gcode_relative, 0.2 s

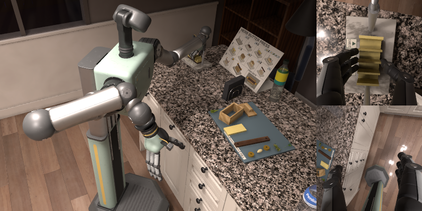R 380 -385 340, 43 8 -90, -38 -89 -26, 126, tips 0 -75 145, 23 74 147, 0 74 147, -23 74 147. L 203 871 61, -25 19 -95, 63 77 -1, 50, tips 0 35 145, 23 -33 146, 0 -33 147, -23 -33 146. Base. Camera 571 -1083 1187, -25 73 -63, 94 33 1

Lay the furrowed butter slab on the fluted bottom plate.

T2 G91 G1 X0.0 Y0.0 Z0.0 A0.0 B0.0 C0.0 S54.0
T2 M100 (thumb) 0.0 8.3 1.0
T2 M100 (index) 0.0 -4.0 0.4
T2 M100 (middle) 0.0 -5.2 0.7
T2 M100 (ring) 0.0 -5.5 0.4
